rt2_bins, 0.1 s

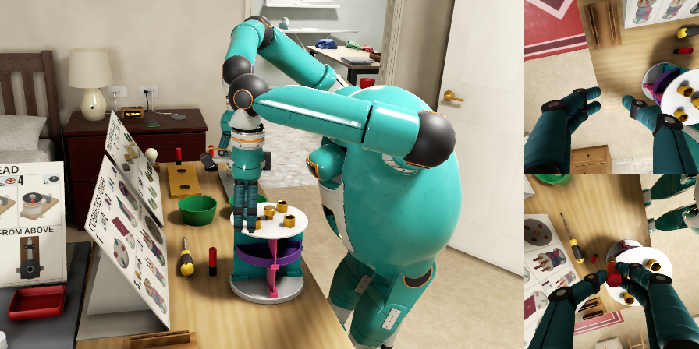R 400 71 1083, -5 1 -100, -96 27 5, 9, tips 0 -13 145, 12 13 146, -12 12 147. L 452 387 1101, 0 -1 -100, -23 -97 1, 29, tips 0 24 146, 12 -23 147, -12 -23 147. Base. Camera 627 1212 1524, -22 -90 -37, -97 23 3

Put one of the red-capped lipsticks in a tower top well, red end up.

0 125 138 129 129 129 130 255 128 128 128 128 128 128 128 128 128 128 128 128 128 128 128 196 128 128 128 128 128 128 128 128 128 128 128 128
